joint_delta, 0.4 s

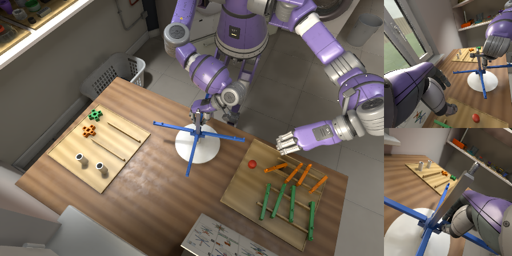R joints 99 -7 -100 69 63 -113 157, 486 38 137, 9 -3 -100, 18 -98 4, 7, tips 15 34 124, 23 56 126, 6 57 125, -10 43 55. L joints 81 56 -29 66 99 -94 -37, 526 362 318, -11 -24 -96, -68 72 -11, 45, tips 15 -17 124, 21 -77 125, 4 -77 125, -12 -78 122. Torso joints 479. Base. Camera 934 246 918, -45 -24 -86, -46 89 -1

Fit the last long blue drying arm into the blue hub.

R479497502484478507492493t503525490i499486494m499488494r500500500 L500498499496499500498501t500500500i500500500m500500500r500500500 B500500500
